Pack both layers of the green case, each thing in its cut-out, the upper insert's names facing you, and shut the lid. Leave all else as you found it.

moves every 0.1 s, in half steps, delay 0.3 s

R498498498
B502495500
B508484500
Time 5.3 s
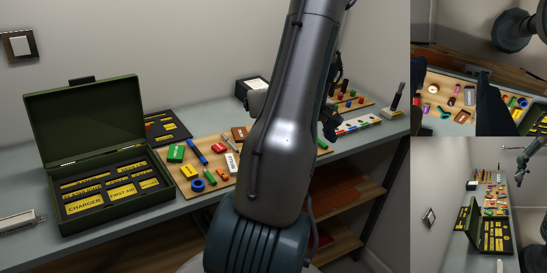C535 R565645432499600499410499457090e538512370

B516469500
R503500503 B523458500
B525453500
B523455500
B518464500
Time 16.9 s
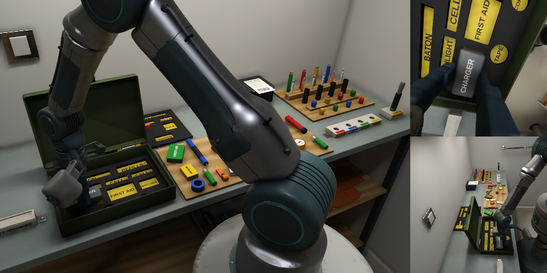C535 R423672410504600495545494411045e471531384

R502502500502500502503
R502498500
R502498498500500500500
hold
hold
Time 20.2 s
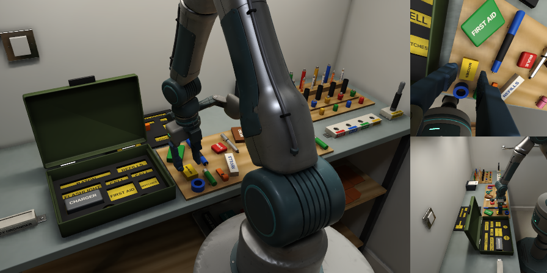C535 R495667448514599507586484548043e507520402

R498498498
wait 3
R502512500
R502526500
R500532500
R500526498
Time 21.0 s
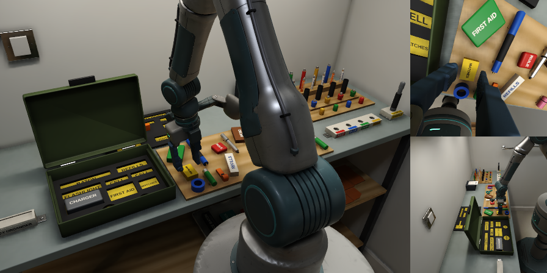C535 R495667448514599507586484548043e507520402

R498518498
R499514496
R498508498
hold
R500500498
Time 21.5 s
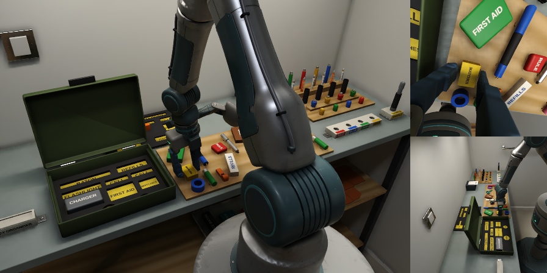C535 R495673449514599507586484548043e505524406

R500498498500500500491
hold
hold
R500498498
R500498498500500500497
hold
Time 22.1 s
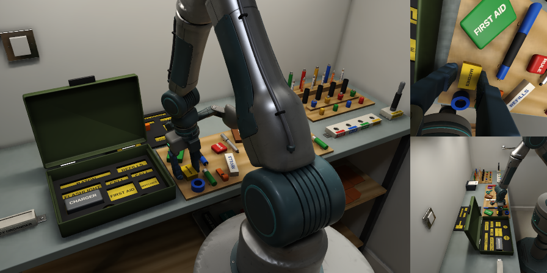C535 R494675448514599507586484548042e504525407

hold
R500476498500504500500
R499452496500512500500
R488434491502536500500
R475436482500558500500
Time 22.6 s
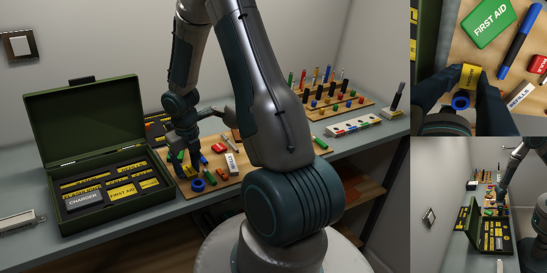C535 R494675448514599507586484548035e504525407

R460448477500572500500
R453464473500576500500
R447480468500578500500
R446488468500578502500
R446496468498578502500
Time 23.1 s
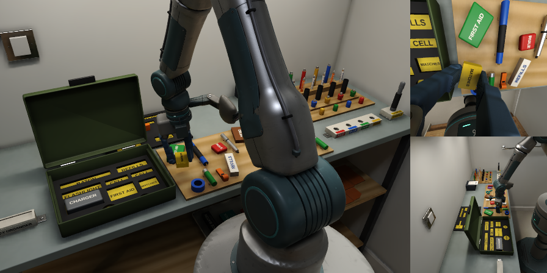C535 R489661445516599502598484509035e505518399

R445498470500576502500
R446504468500576502500
R444508467500574502500
R449516471498566502500
R456524476498556502500
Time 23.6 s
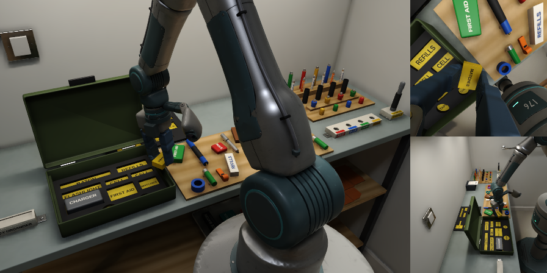C535 R475659438514599492582484445035e500519396

R474532486500538502500
R491532492500522502500
R502520498
hold
R502498498
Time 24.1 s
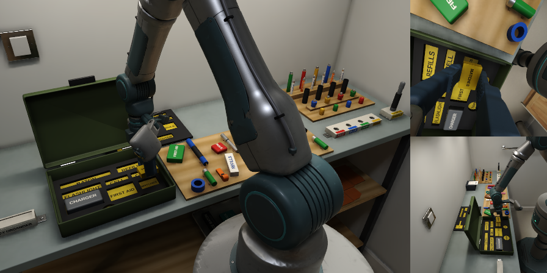C535 R464665432509599486547483413035e493523398

hold
hold
hold
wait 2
R502496498
hold
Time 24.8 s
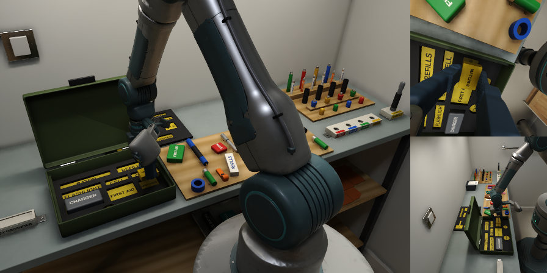C535 R464667432508599485546483413035e493524399

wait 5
R502512500
R502526500500502500500
R502532498
R502526498
R502518498
R502514498
hold
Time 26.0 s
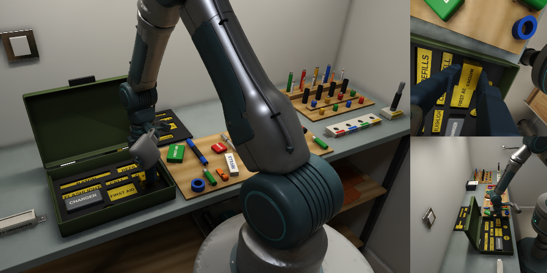C535 R464671432508599485545483412035e491527402

R502502498500500500504
hold
hold
hold
hold
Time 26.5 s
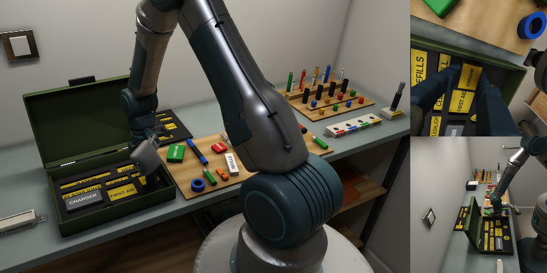C535 R464675432508599485545483412035e490529403

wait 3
R502474500500496500500
R505446505500490500518
R520422529502468502500
R540418553503446503500
R554438581503430503500
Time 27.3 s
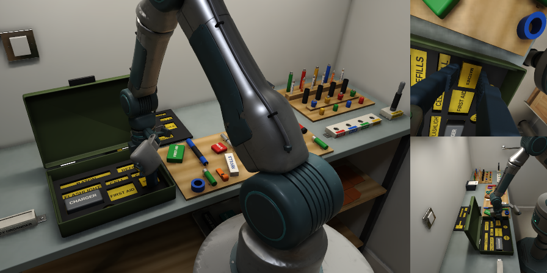C535 R464674432508599485546483413039e490528403

R562464593503424503500
R566490600502422502500
R566502600503424503500
R560518593504432501500
R549528576504446501500
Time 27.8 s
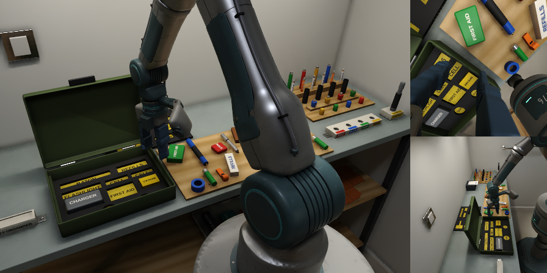C535 R473658447510599491580487442057e500521400

R529538545502466500500
R512538519502482500500
R502526500
hold
R500498498
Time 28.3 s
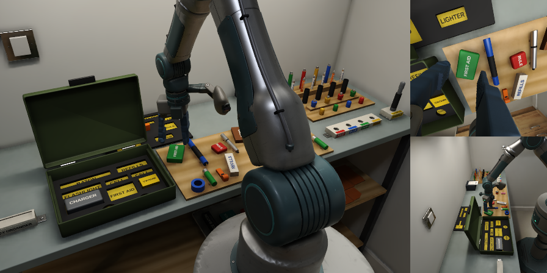C535 R486663467510599497599490490057e506527411

hold
hold
hold
hold
hold
hold
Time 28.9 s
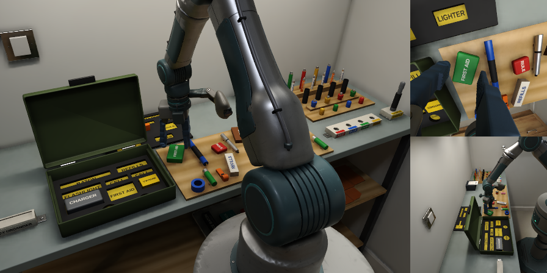C535 R487666468510599499599490492057e505529412

hold
R498498498
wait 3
R501512496
R501526496
R501532496
R500526498
R498518498
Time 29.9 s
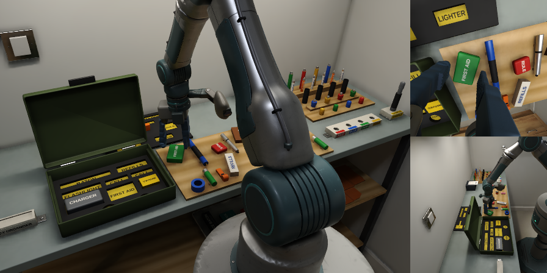C535 R486667468510599499599490492057e505529413

R498512500
R498508500
hold
R498500498
hold
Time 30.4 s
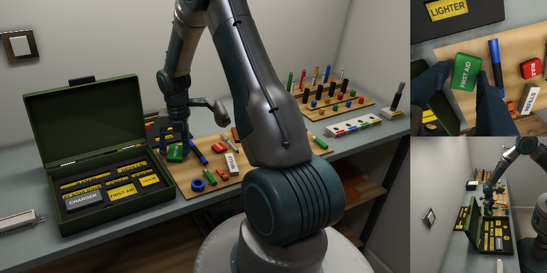C535 R486674467510599498599490492057e503533416

R500498498500500500491
hold
hold
hold
hold
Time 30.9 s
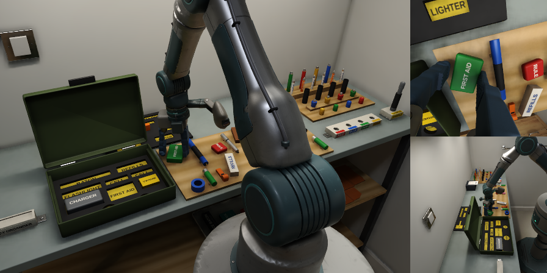C535 R486674467510599499599490492057e503534416

R500496498500500500497
hold
hold
hold
R500474498502502500500
R495448493502508500500
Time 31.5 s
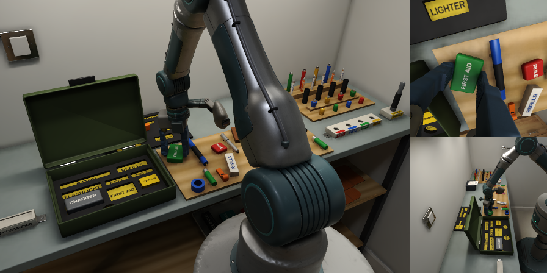C535 R486674467510599498599489492049e503534416

R476424468500522500500
R454424439498538500500
R428442415500552500500
R415466400500562500500
R411486391498568502500
R411496391498568502500
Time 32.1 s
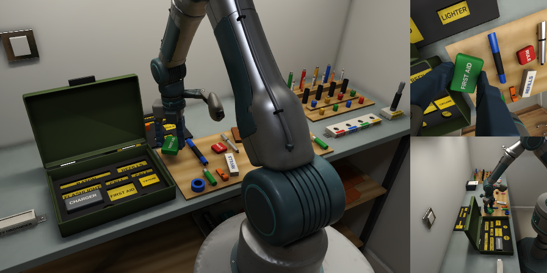C535 R481662462510599497597489478049e503526408

R410502393498566502500
R412508395498562502500
R424518408498552502500
R438528425500538502500
R465536456499524504500
